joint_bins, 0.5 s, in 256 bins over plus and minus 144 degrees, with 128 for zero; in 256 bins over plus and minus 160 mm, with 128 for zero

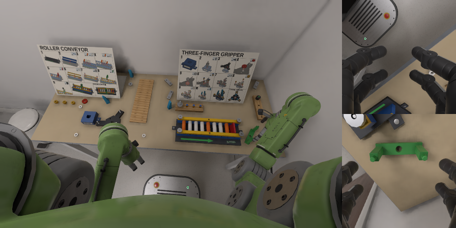R joints 36 -4 35 83 115 153 110, 399 -432 102, -1 0 -100, 86 -51 -1, 105, tips 18 -61 147, 18 61 147, -18 61 147, -18 -61 147. L joints -8 -67 52 125 57 -144 -69, 217 178 141, 0 0 -100, 70 72 0, 31, tips 18 24 146, 18 -24 146, -18 -23 146, -18 23 146. Torso joints 749. Base. Camera 94 5 797, 47 4 -88, 8 -100 0

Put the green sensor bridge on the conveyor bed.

128 130 122 130 134 121 133 214 128 128 128 128 128 128 128 128 128 128 128 128 128 128 128 128 128 128 128 64 128 128 128 128 128 128 128 128 128 128 128 128 128 128 128 128
